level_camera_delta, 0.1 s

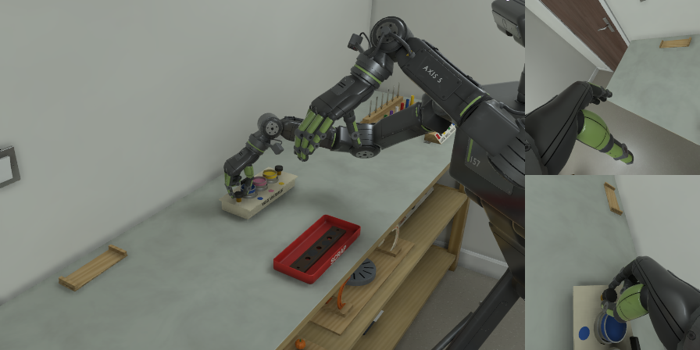R -68 816 1461, 0 100 1, -92 1 -38, 10, tips 16 29 124, 15 65 125, 7 43 72, -10 40 64, -21 39 58. L 125 434 958, 0 100 0, 95 0 33, 96, tips 15 12 123, 21 -106 124, 4 -106 125, -13 -107 122, -28 -104 102. Base. Camera 885, 0 46 89, 100 0 0

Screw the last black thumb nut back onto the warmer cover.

R499500500499502501490t500516495i502486496m500500497r500500497l501501497 L500500500 B500500500
